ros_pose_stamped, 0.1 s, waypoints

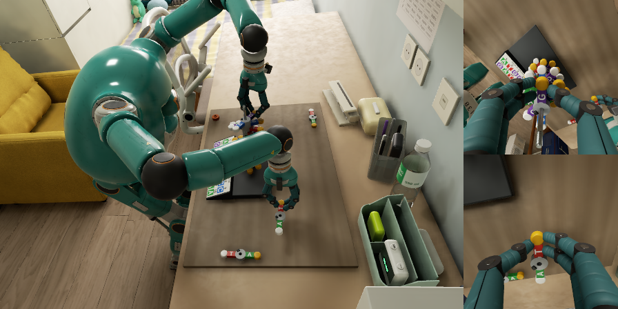R 520 -327 830, 3 -9 -100, 99 -12 4, 11, tips 0 -18 145, 12 10 146, -12 9 146. L 444 -85 989, -9 -2 -100, 76 -65 -5, 15, tips 0 18 146, 12 -15 146, -12 -13 147. Base. Camera 498 -885 1588, -13 71 -69, 99 6 -13
right_pose: {position: {x: 0.5199, y: -0.3275, z: 0.8297}, orientation: {x: 0.748, y: 0.662, z: -0.020, w: 0.044}}
right_gripper: {position: 0.0105}
right_thumb: {thumb_x: 0.0000, thumb_y: -0.0181, thumb_z: 0.1450}
right_index: {index_x: 0.0115, index_y: 0.0103, index_z: 0.1462}
right_middle: {middle_x: -0.0115, middle_y: 0.0088, middle_z: 0.1459}
left_pose: {position: {x: 0.4444, y: -0.0845, z: 0.9894}, orientation: {x: -0.907, y: -0.418, z: 0.043, w: 0.009}}
left_gripper: {position: 0.0153}
left_thumb: {thumb_x: 0.0000, thumb_y: 0.0181, thumb_z: 0.1457}
left_index: {index_x: 0.0115, index_y: -0.0154, index_z: 0.1464}
left_middle: {middle_x: -0.0115, middle_y: -0.0132, middle_z: 0.1468}
base: {forward: 0.0000, left: 0.0000, turn_left: 0.000}

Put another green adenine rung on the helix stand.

right_pose: {position: {x: 0.5253, y: -0.2470, z: 0.8997}, orientation: {x: 0.747, y: 0.663, z: -0.019, w: 0.042}}
right_gripper: {position: 0.0000}
right_thumb: {thumb_x: 0.0000, thumb_y: -0.0015, thumb_z: 0.1379}
right_index: {index_x: 0.0115, index_y: -0.0016, index_z: 0.1408}
right_middle: {middle_x: -0.0115, middle_y: -0.0014, middle_z: 0.1416}
left_pose: {position: {x: 0.4820, y: -0.0423, z: 0.9994}, orientation: {x: -0.907, y: -0.418, z: 0.044, w: 0.009}}
left_gripper: {position: 0.0301}
left_thumb: {thumb_x: 0.0000, thumb_y: 0.0251, thumb_z: 0.1457}
left_index: {index_x: 0.0115, index_y: -0.0224, index_z: 0.1464}
left_middle: {middle_x: -0.0115, middle_y: -0.0232, middle_z: 0.1468}
base: {forward: -0.0003, left: -0.0001, turn_left: 0.000}
